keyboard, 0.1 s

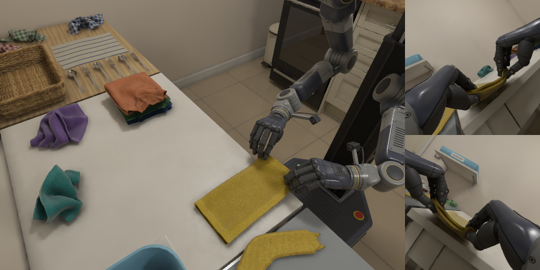R 178 592 500, -40 62 -67, -37 -78 -50, 0, tips 16 32 123, 22 48 125, 5 46 124, -13 47 121, -28 49 109. L 236 592 414, -78 62 4, 62 78 3, 0, tips 17 -36 125, 22 -52 126, 4 -52 126, -13 -47 122, -27 -49 110. Base. Camera 1415, 0 71 70, 100 0 0

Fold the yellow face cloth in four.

R> a2 r5 s1 i1 q1 l1 L> a2 r5 s1 i1 e1 l1 x1 thumb 0 -1 -1
